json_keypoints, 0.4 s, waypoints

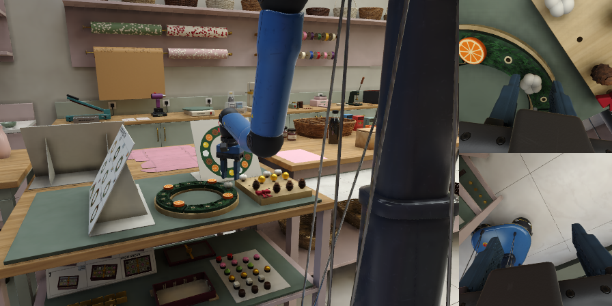R 554 -414 211, 0 0 -100, 0 -100 0, 94. L 475 306 91, 0 0 -100, -50 -86 0, 41. Base. Camera -683 404 466, 97 -8 -24, -9 -100 -1
{"right": {"points": [553.5, -414.3, 330.9, 553.6, -357.3, 210.9, 553.6, -471.3, 210.9]}, "left": {"points": [474.5, 306.4, 211.3, 459.0, 279.6, 91.3, 490.1, 332.7, 91.2]}, "base": [0.0, 0.0, 0.000]}

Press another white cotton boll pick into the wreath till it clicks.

{"right": {"points": [554.4, -414.4, 330.4, 554.4, -357.5, 210.4, 554.4, -471.5, 210.4]}, "left": {"points": [567.1, 189.8, 214.4, 548.0, 163.3, 95.0, 578.9, 216.4, 94.0]}}
